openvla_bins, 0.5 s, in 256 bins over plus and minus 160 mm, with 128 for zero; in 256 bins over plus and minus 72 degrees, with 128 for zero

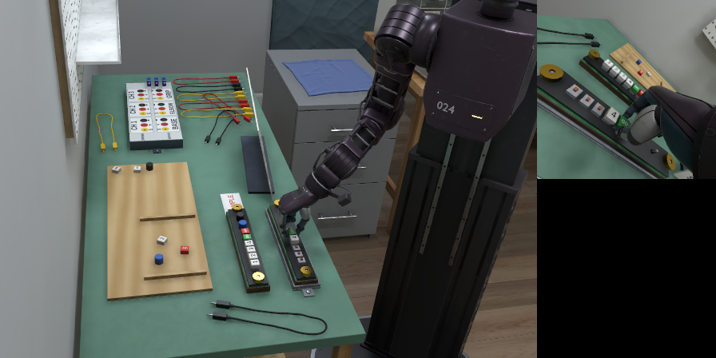R 52 122 1388, -8 84 53, -98 4 -20, 5, tips 12 26 104, 13 50 105, 5 38 52, -8 36 47, -18 34 43. Base. Camera 896, 7 -84 -54

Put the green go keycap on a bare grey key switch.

129 123 124 128 128 128 0 127 117 135 125 139 136 128 128 128 128 128 128 128 129 128 128 128 128
